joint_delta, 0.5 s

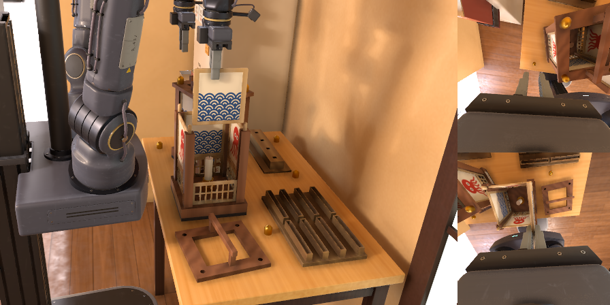R joints -32 10 5 101 -17 82 45, 341 -82 416, 0 0 -100, -7 -100 0, 5. L joints -43 10 -66 97 -10 71 -20, 381 384 364, 1 0 -100, 0 -100 0, 20. Torso joints 549. Base. Camera -10 -1144 756, 32 84 -44, 94 -32 6

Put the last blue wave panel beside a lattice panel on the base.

R508507495542496446502496 B500500500
